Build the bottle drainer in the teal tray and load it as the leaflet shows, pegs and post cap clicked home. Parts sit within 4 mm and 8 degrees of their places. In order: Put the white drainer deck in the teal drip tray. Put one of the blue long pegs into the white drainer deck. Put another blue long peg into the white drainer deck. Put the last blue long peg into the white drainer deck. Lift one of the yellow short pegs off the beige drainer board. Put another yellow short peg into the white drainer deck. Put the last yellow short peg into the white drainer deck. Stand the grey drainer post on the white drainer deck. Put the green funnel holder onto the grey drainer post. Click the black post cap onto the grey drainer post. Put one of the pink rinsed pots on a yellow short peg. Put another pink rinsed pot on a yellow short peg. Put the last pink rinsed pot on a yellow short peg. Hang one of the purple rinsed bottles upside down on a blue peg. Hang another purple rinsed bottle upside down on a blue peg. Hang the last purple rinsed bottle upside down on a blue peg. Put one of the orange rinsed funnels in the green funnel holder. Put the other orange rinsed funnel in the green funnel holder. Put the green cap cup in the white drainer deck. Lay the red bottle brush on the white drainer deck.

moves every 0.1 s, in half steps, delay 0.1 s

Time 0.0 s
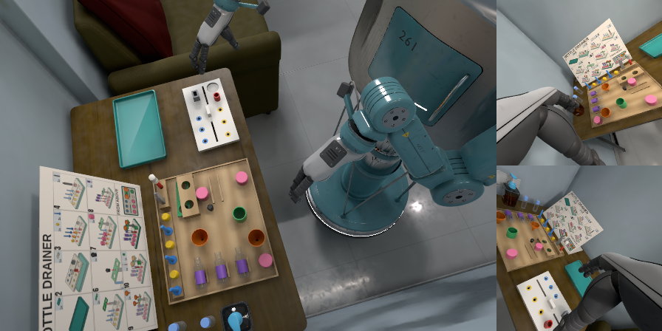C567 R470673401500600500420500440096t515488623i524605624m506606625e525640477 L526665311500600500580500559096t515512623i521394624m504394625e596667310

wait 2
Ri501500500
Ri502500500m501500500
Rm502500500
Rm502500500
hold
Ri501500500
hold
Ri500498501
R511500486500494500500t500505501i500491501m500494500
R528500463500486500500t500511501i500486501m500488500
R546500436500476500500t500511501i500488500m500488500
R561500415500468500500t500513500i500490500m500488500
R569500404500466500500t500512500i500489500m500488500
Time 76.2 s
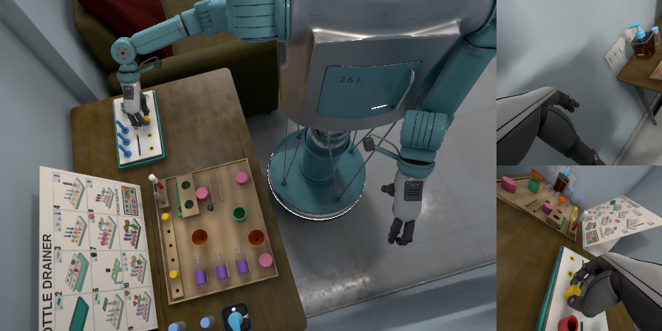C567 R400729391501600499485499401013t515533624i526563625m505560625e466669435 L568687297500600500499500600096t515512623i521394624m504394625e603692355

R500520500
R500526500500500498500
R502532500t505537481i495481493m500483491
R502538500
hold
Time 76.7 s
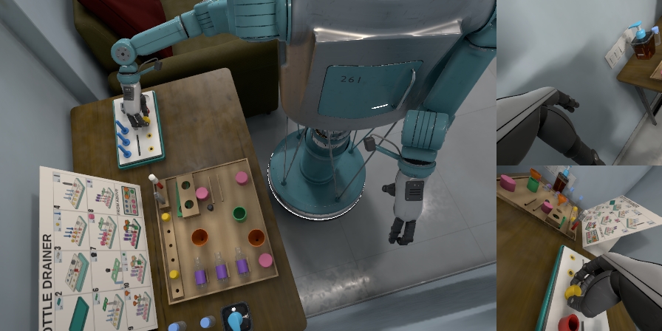C567 R399730390500600498485498401013t514533623i525562625m505560624e466669434 L569687297500600500499500600096t515512623i521394624m504394625e603692356

hold
R502512502t505522488i498488495m499490496
hold
Rt500486506i502508503m501508504
Rt500490507i502503503m503505505
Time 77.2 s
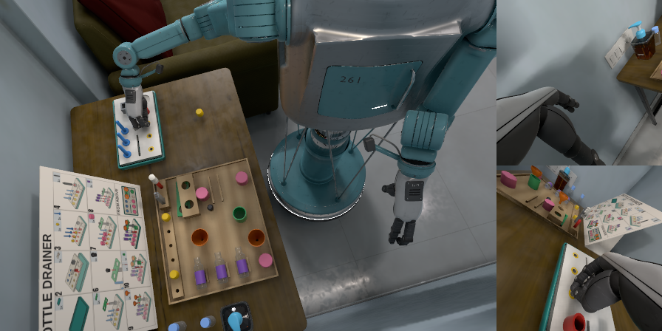C567 R400733390501600498485499401000t515551618i522554622m503549620e466670433 L569687297500600500499500600096t515512623i521394624m504394625e603692355

Rm503504504
R498502500500500500500t500497503
Rt500498502i501499501m501498501
Ri500497501m500497501
hold
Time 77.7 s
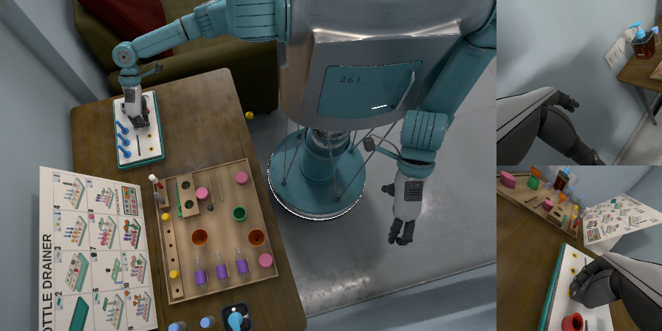C567 R399732390501600498485498401000t516545624i524555625m506552625e466670433 L569687297500600500499500600096t515512623i521394624m504394625e603692355

Rt499501500i499497500m500499500
Rt501517492i498492496m499491495
Rt503531483i496485492m498485490
Rt505537477i495481490m498482488
Rt505534479m498483489
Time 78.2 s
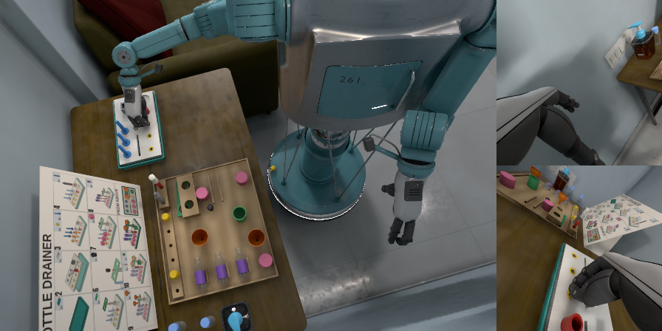C567 R399732390501600498485498401000t516548622i524553625m506549624e466670433 L569687297500600500499500600096t515512623i521394624m504394625e603692355

hold
Ri495482491
R504488503t503524486i496487494m499489493
R502462502t501501497i499501498m500505498
R501432496500496500500t500477502i500515500m501518501
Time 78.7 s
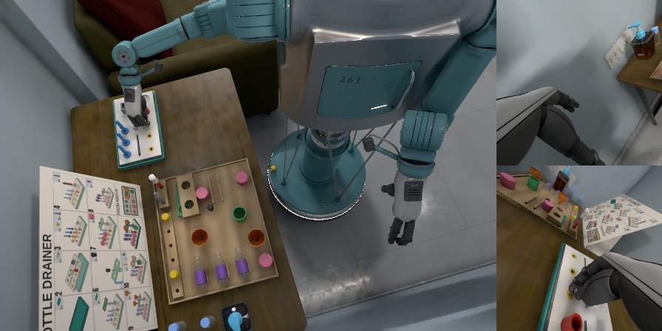C567 R399729390501600498485499401000t516550622i524554625m505549623e466669434 L568687297500600500499500600096t515512623i521394624m504394625e603692355

R502412488500492500500t499471503i501517501m500519502
R506402469500488500500i501516501m500519503
R516404444500486500500t499487501i500508500m500510501
R523424417500484500500m501505500e475500485
R527446397500482500500i499501500e468514467
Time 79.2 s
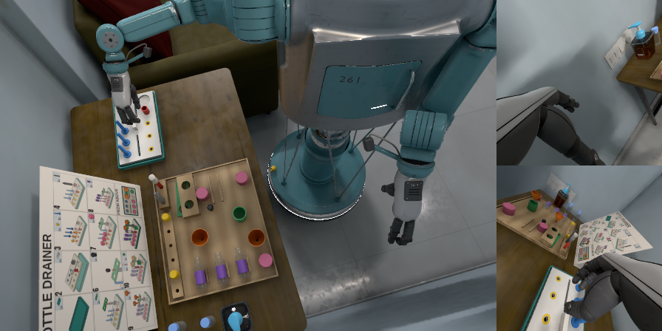C567 R403706379500600499496499400035t515522624i524572625m506572625e462662437 L568687297500600500499500600096t515512623i521394624m504394625e603692355

R530472386500480498500
R533490382500480498500
R535504383500482500500
R535510381500484502500
R535512381498484500500
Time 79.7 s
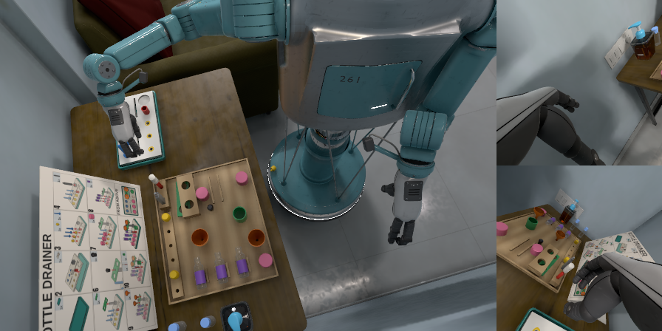C567 R412703348501600500513500401036t515521624i524572625m506573625e450665424 L568687297500600500499500600096t515512623i521394624m504394625e603691356

R533512382498486500500
R533514382500486500500
R535514383500486500500
R535512383498486500500
R535512383498486500500
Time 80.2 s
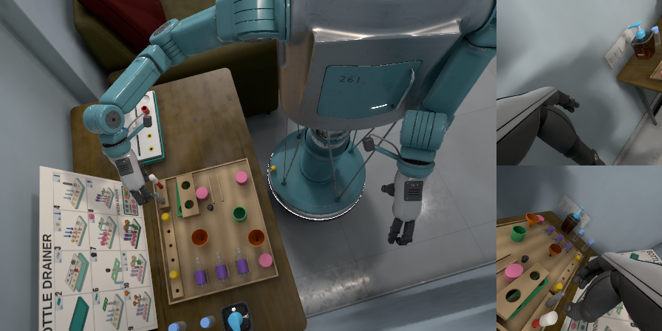C567 R421706316501600500527500404036t515521624i524572625m506573625e438665403 L568687297500600500499500600096t515512623i521394624m504394625e603691356

R533516380498486500500
R533518380498484500500
R532522384500482502500
R531526388500480502500
R530536396498482500500
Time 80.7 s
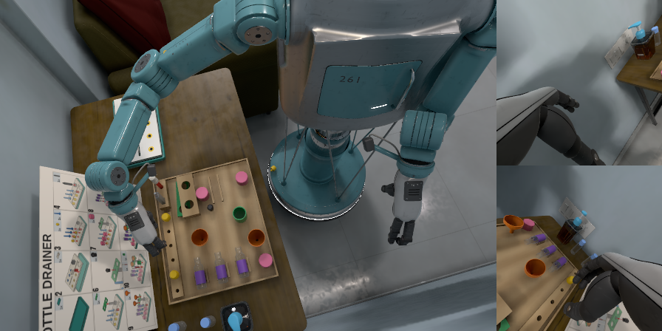C567 R429712285500600502541501409036t515521624i524572625m506573625e434663374 L568687297500600500499500600096t515512623i521394624m504394625e603691356

R530548406498488500500
R525554430498492500500
R517552459498494500500
R510538482498496500500
hold
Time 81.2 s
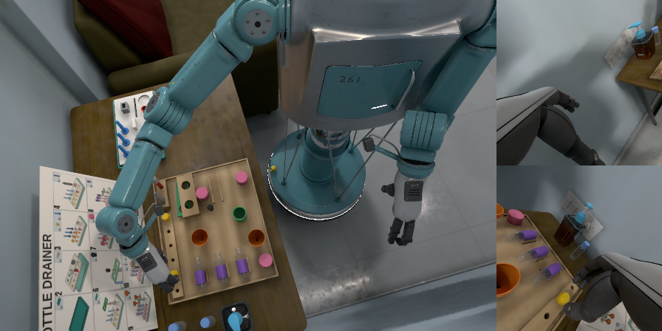C567 R434724270501600501548500412036t515521624i524572625m506573625e443667355 L568687297500600500499500600096t515512623i521394624m504394625e603691356

R500504498
hold
hold
R498512500
R496534497500498502500
R499546496
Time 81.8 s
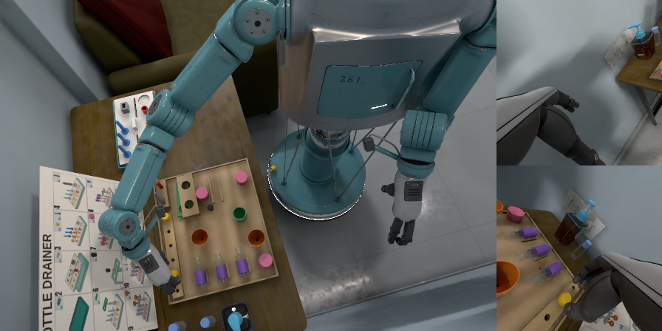C567 R434726269500600500548500412036t515521624i524572625m506573625e445668353 L568687297500600500499500600096t515512623i521394624m504394625e603691356

R500544498
R500530500
R500514500
hold
R500500500
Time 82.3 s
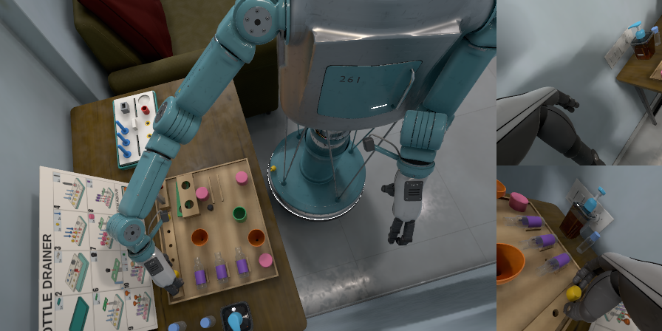C567 R434734269500600500549500413036t515521624i524572625m506573625e447670351 L568687297500600500499500600096t515512623i521394624m504394625e603691356

Rt500501500
Rt500506500i500495500m500495500
hold
Rt500505500i500495500m500495500
Rt500504500i500495500m500495500
Rt500504500i500495500m500495500
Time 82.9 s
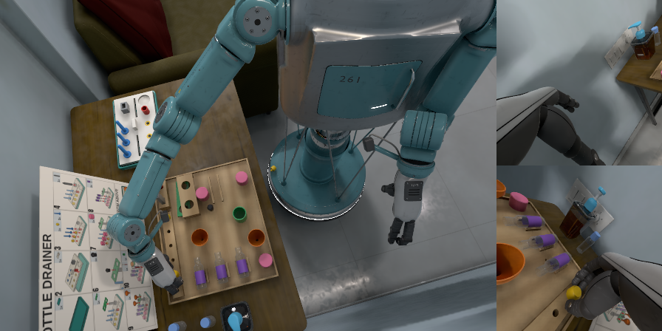C567 R434734269500600500549500413024t515528624i524566625m506567625e447670351 L568687297500600500499500600096t515512623i521394624m504394625e603691356

Rt500504500i500495500m500495500
Rt500504500i500497500m500499500
Rt500501500i500499500m500499500
Rt501512496i499493498m500494497
Rt502523491i498488496m499488495
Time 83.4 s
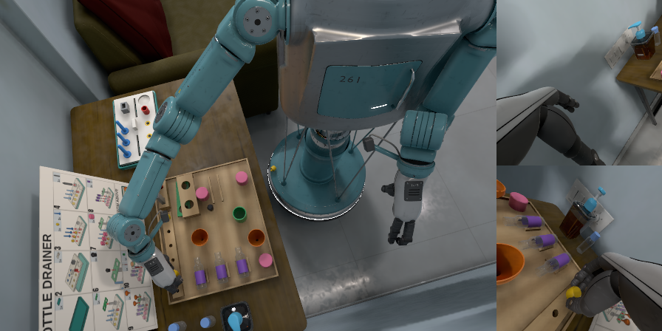C567 R434734269500600500549500413018t515531624i524564626m506564625e447670351 L568687297500600500499500600096t515512623i521394624m504394625e603691356

Rt503529487i497484494m499485493
Rt503527488
R500490500t503527489i497484494m499484493
R500474500
R498454502
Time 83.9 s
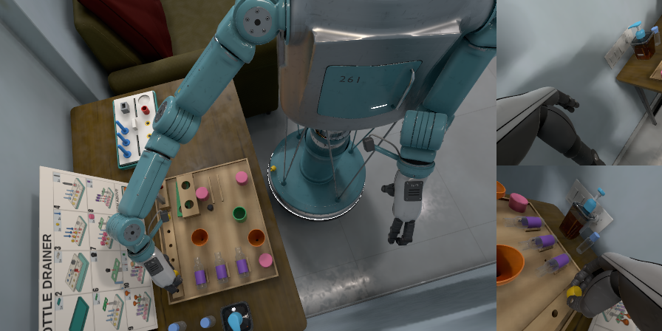C567 R434732269500600500549500413015t515533624i524562625m505563625e446669352 L568687297500600500499500600096t515512623i521394624m504394625e603691356

R497434504500498500500
R495412513500494500500
R492394529500492500500
R485394552500492498500
R478406577500494498500
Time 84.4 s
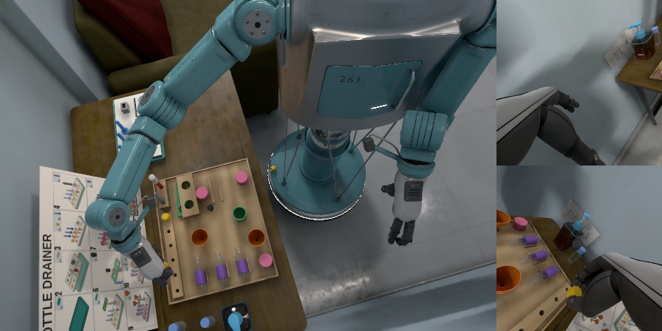C567 R432708275499600500553501415015t515533624i524562625m505562625e437662362 L568687297500600500499500600096t515512623i521394624m504394625e603691356

R472430596500492498500
R471452610500486498500
R467474618500486498500e487492593
R467490622502488498500
R466500624502492498500
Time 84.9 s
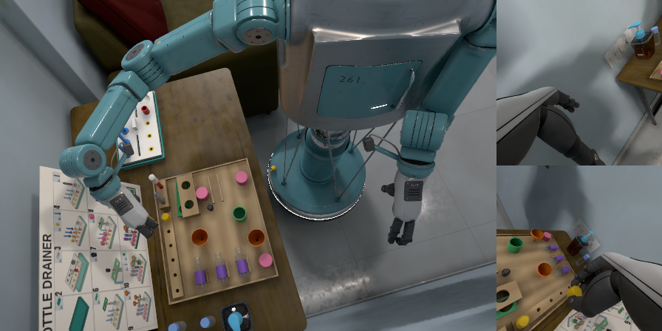C567 R424697304500600500561500421015t515533624i524562625m505562625e430658387 L568687297500600500499500600096t515512623i521394624m504394625e603692356

R464504623502492498500t502527488
R464508625502492500500
R464508625502492500500
R464508625502492498500
R464508625502492498500
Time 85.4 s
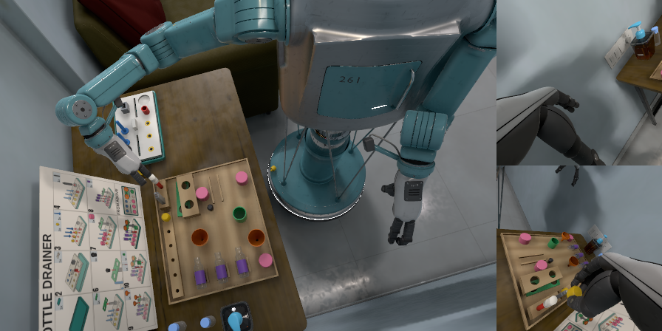C567 R415697336500600500567500426015t515533623i524562625m505562625e438663407 L568687297500600500499500600096t515512623i521394624m504394625e603692355

R463508627502492498500
R465510628502492500500e517474565
R466514626502490500500t501527489e516466562
R466522624502488500500e513474546
R467536618500488498500e512484531
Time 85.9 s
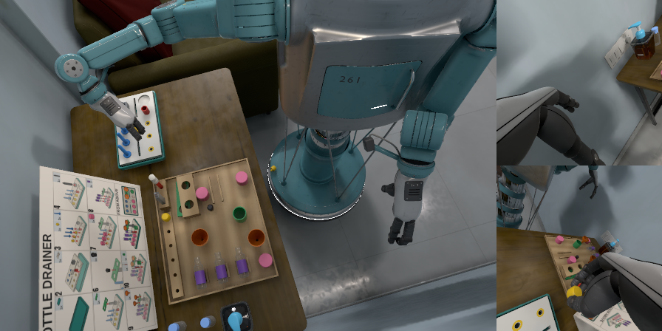C567 R406700369500600501574501432015t515533623i524562625m505563625e443658422 L568687297500600500499500600096t515512623i521394624m504394625e603692356

R469554610500492498500
R475572591502494500500
R484584566502494500500
R490580539502496500500
R496562518
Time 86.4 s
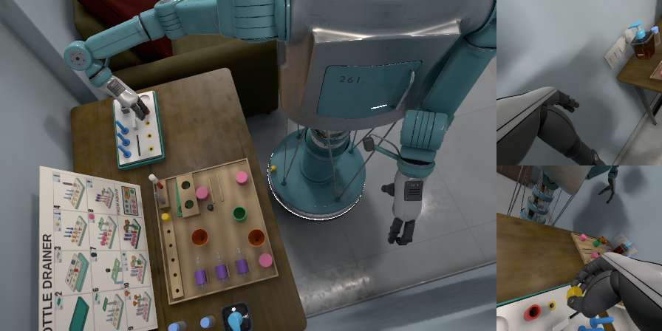C567 R400718390501600501578500437015t514533624i524562625m505563625e444659422 L568687297500600500499500600096t515512623i521394624m504394625e603692355

R499538504502498502500
hold
hold
R500502500
R500510500498500498500
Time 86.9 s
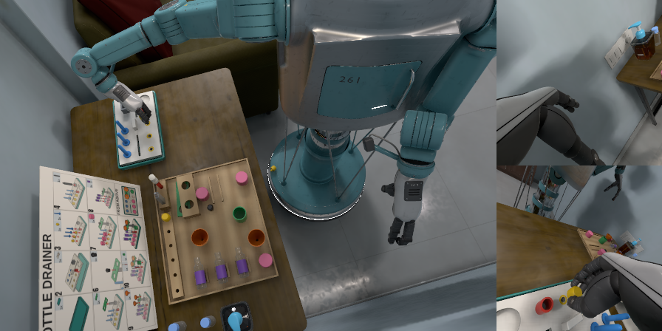C567 R400723390500600502578501438015t514533624i524562625m505563625e443660421 L568687297500600500499500600096t515512623i521394624m504394625e603692355

R500518500499500494500
R498522500499500494500
R498524500499500496500
R498518500498500498500
R500514500
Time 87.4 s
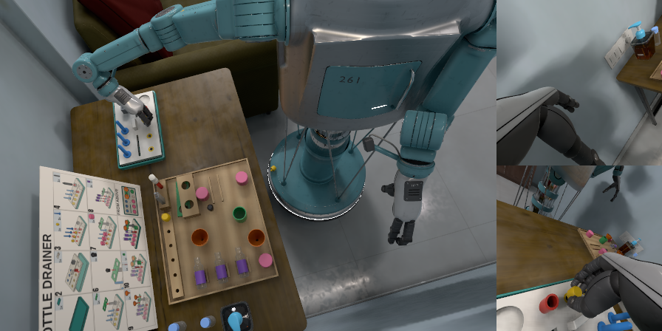C567 R400729390504600500578497438015t514533624i524562625m505563625e441661416 L568687297500600500499500600096t515512623i521394624m504394625e603692355

R500512500
R500510500
hold
hold
R502510500
R502514500
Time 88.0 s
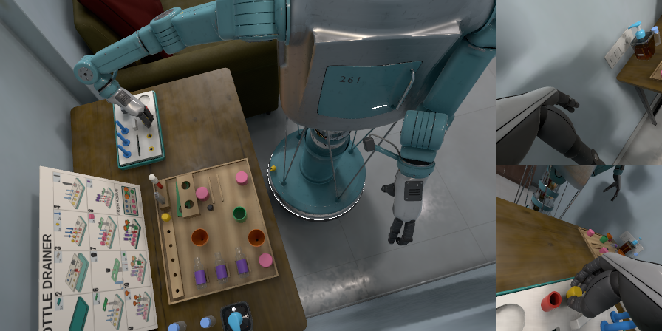C567 R400730390504600500578497438014t514533624i524562625m505562625e441662415 L569687297500600500499500600096t515512623i521394624m504394625e603692355

hold
hold
R502518500t502531487i497483494m501484493
R502524500t503533485i497481493m501483492
Rt506535483i497482493
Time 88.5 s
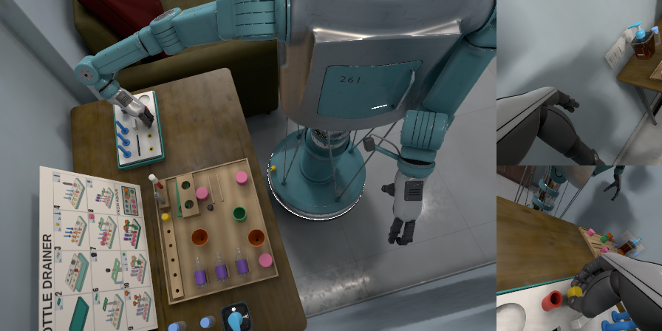C567 R400731390504600500578497438014t514532624i523561625m506563625e440662414 L569687297500600500499500600096t515512623i521394624m504394625e603692356

R502520502t506535483
hold
hold
R498508500
R496502497
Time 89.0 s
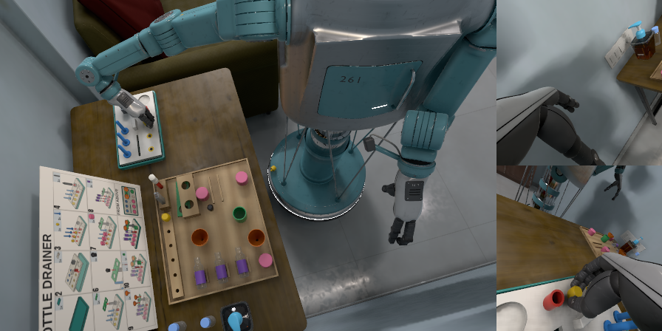C567 R400732390504600500578497438014t513533623i524561625m507563625e440662413 L569687297500600500499500600096t515512623i521394624m504394625e603692355

R497500495
R497502493
R497502493
hold
hold
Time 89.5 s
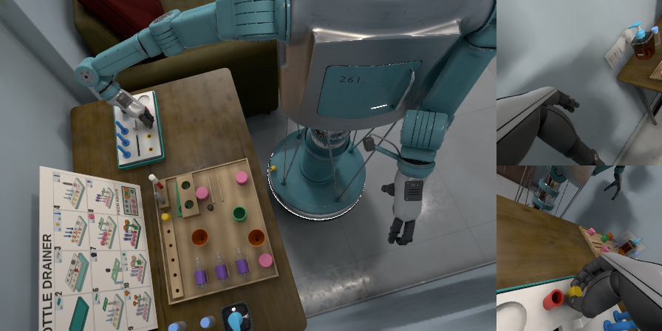C567 R399732390504600500578497438015t514533623i524562625m508564625e440662413 L569687297500600500499500600096t515512623i521394624m504394625e603692355

hold
R500500498t505530487i498484494m498484493
Rt502513496i499493498m499493498
Rt500499500i500501500m501500500
R500500500t500499500m501501500
Rt500499500i499502500m501502500
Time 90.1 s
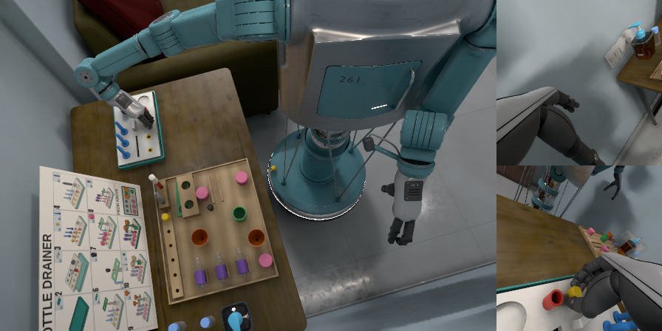C567 R399732389504600500578497438019t514530624i524563626m508565626e440662413 L568687297500600500499500600096t515512623i521394624m504394625e603692355

Rt500499500i499502500m500502500
Rt500496500i499504500m500504500
Rt501491500i500508499m499508499
Rt501493500i500506499m499506499
Ri500503500m499502500
R500494500t501498500i500502500m499500500
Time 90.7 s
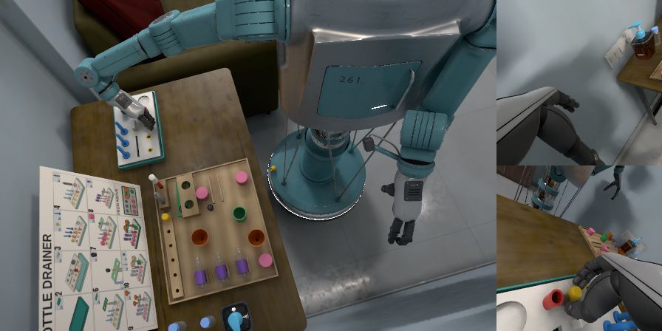C567 R399732389504600500578497438034t514523624i524571625m507573625e440662413 L568687297500600500499500600096t515512623i521394624m504394625e603692355

R500472498500504500500
R501446494500512500500i500501500
R506422479502524500500
R513408458502534500500
R522416435500540500500
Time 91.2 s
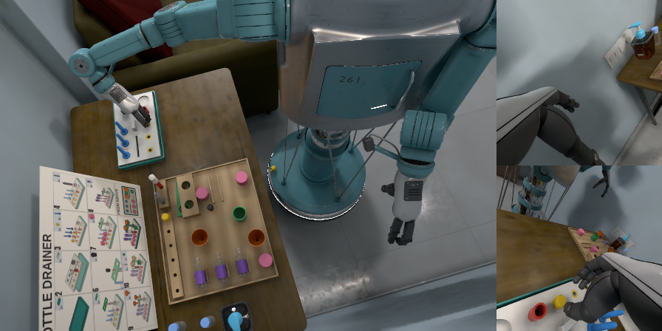C567 R400716385503600501567498426035t515522624i524572625m506572625e445660422 L568687297500600500499500600096t515512623i521394624m504394625e603692355

R528436416500546500500
R530456402500554500500
R532470396500560502500e529526508
R533480390500558502500e523526499
R536486385498552500500
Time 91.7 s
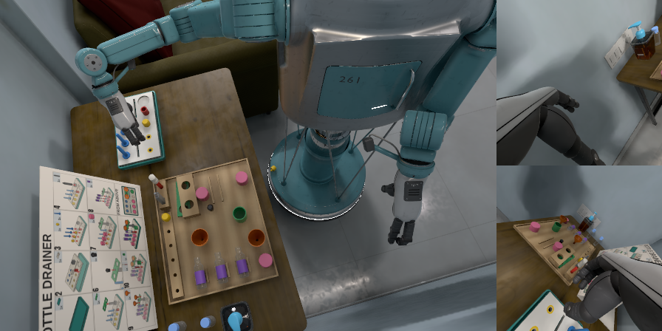C567 R408704359502600501525500403035t515522624i524572625m506572625e452666425 L568687297500600500499500600096t515512623i521394624m504394625e603692355

R537492381498548500500
R537498381500550502500
R534504385500556502500
R533512388500560502500e498540440
R532526394500556502500
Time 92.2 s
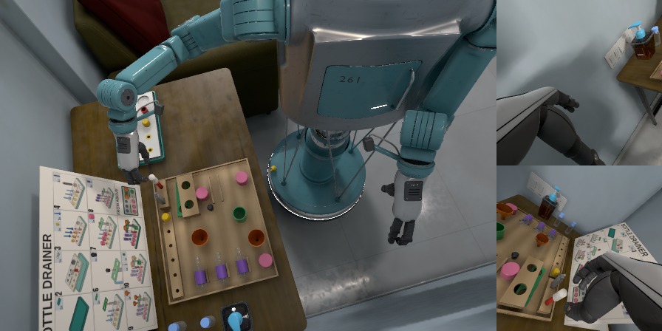C567 R418704329501600501476501403035t515522624i524572625m506572625e452674414 L568687297500600500499500600096t515512623i521394624m504394625e603692355

R530538402500550502500
R524558421500544502500
R518574441500538502500
R511572466500530502500
R507556485500522500500
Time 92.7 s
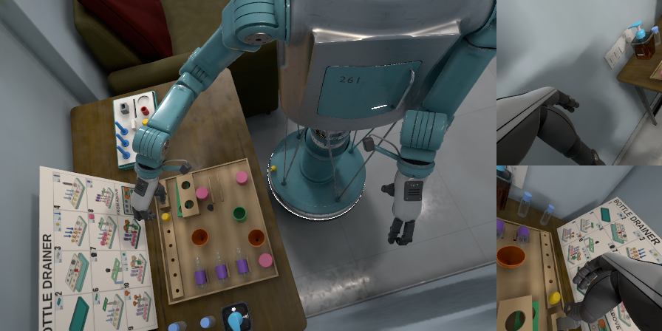C567 R424719310500600501442501419035t515522624i524572625m506572625e457686398 L568687297500600500499500600096t515512623i521394624m504394625e603692355

R503532496
R500512500
R500504502500500502500
hold
R500500500500500500500
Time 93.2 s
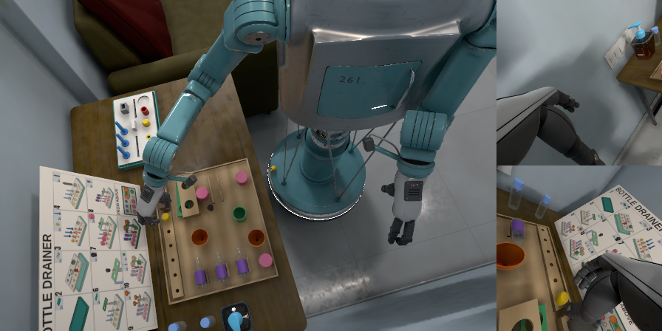C567 R424724310500600500438500422035t515522624i524572625m506572625e460687397 L568687297500600500499500600096t515512623i521394624m504394625e603692355

R500504500
R500522500
R500542498
R500548498
R500544500498500500500
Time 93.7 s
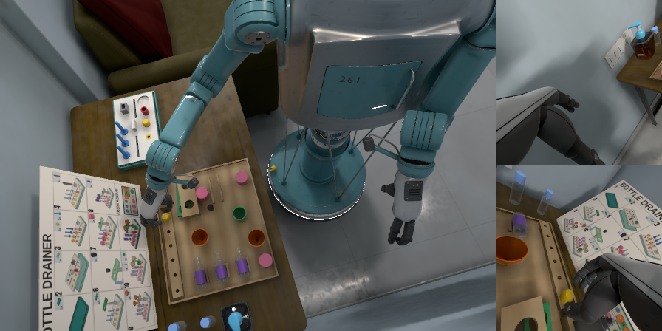C567 R424731309500600501438501422035t515522624i524572625m506572625e462689397 L568687297500600500499500600096t515512623i521394624m504394625e603692355

R500526500
hold
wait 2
Rt500504500i500496500m500496500
hold
Ri500496500m500496500
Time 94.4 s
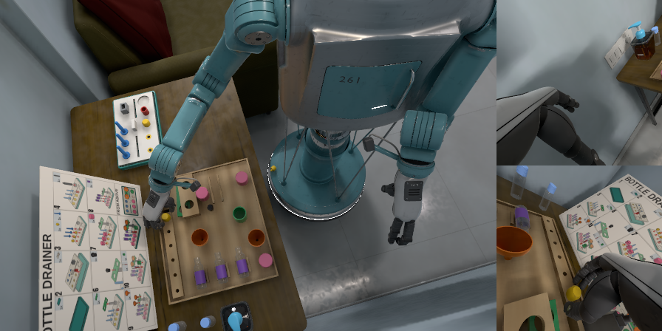C567 R424734309500600500438500422030t515524624i524569625m506569625e463689397 L568687297500600500499500600096t515512623i521394624m504394625e603692355

Rt500503500i500496500m500496500
Ri500496500m500496500
Rt500503500i500496500m500496500
Ri500496500m500496500
Rt500503500i500496500m500496500
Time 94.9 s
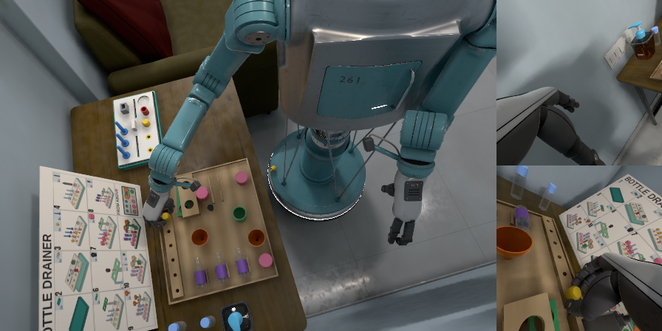C567 R424734309500600500438500422021t515528624i524564625m506564625e463689397 L568687297500600500499500600096t515512623i521394624m504394625e603692355

Rt500503500i500501500m500501500
Rt500503500
Rt500504499i499496499m500497499
Rt501515495i499489497m500490496
Rt502525490i498484495m499485494
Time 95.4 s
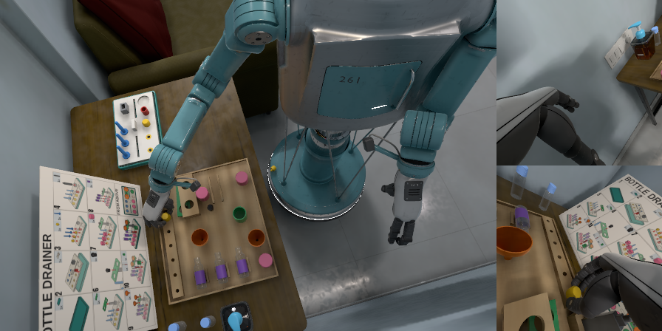C567 R424734309500600500438500422017t516531624i524563625m506563625e463689397 L568687297500600500499500600096t515512623i521394624m504394625e603692355

Rt503527489i498484495m499486494
R500492500t503527489m499486494
R500478500
R500458502500504500500i497485494
R499440504500510500500
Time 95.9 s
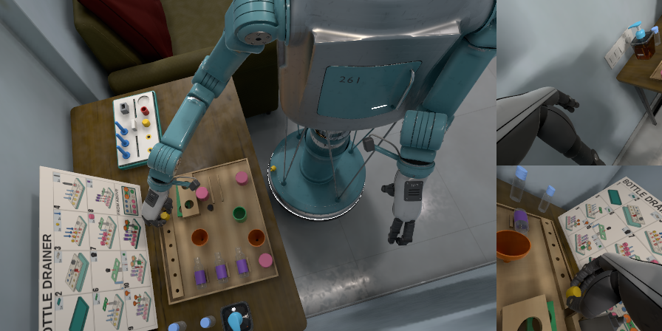C567 R424729309500600500437500423015t516532623i524562625m505562625e462689397 L568687297500600500499500600096t515512623i521394624m504394625e603692355

R496420511500516500500
R491400525500520500500
R484396546502524498500
R478408569502528498500
R471432590500532500500
